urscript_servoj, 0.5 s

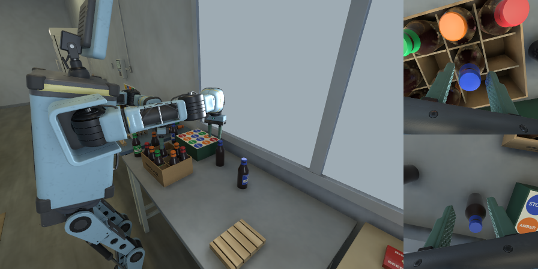R joints 107 14 -104 52 101 -87 12, 600 -153 989, -9 -6 -99, -42 91 -1, 47. L joints 92 24 -93 109 81 -88 61, 371 64 922, -9 3 -100, 41 91 -1, 47. Torso joints 488. Base. Camera -25 -883 1444, 54 73 -42, 80 -60 -3
servoj([1.8708, 0.2392, -1.8073, 0.9099, 1.7563, -1.5268, 0.2150]) # right
rq_move(145) # right
servoj([1.6071, 0.4201, -1.6298, 1.9001, 1.4157, -1.5357, 1.0673]) # left
rq_move(147) # left
set_torso([0.488])
set_base([0.000, 0.000, 0.0000])

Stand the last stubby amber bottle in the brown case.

servoj([1.6440, 0.4252, -1.5929, 1.9238, 1.4646, -1.5753, 1.0797]) # left
set_base([0.000, 0.000, -0.0001])
